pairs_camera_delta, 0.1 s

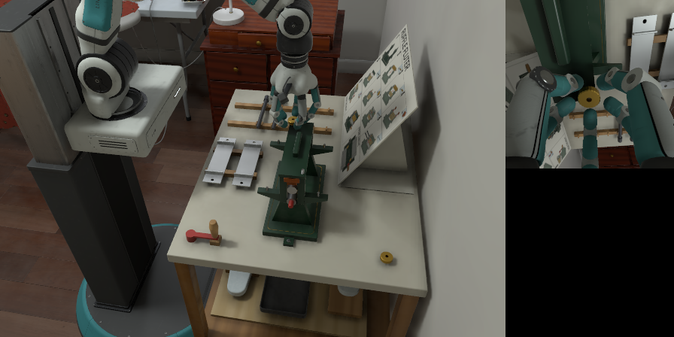R 97 -122 1087, 4 74 67, -32 -62 71, 36, tips 0 -26 146, 25 -8 146, 15 21 147, -15 22 146, -25 -8 146. Base. Camera 835, -5 -74 -67

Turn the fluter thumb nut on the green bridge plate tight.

position x=+1 y=+0 z=+0 rotation rx=-1.0 ry=-18.7 rz=-17.3 grip=-4 thumb thumb_x=+0 thumb_y=+2 thumb_z=+0 index index_x=-2 index_y=+0 index_z=+0 middle middle_x=-2 middle_y=-3 middle_z=+0 ring ring_x=+1 ring_y=-2 ring_z=+0 little little_x=+2 little_y=+0 little_z=+0 | base forward=+0 left=+0 turn_left=+0.0
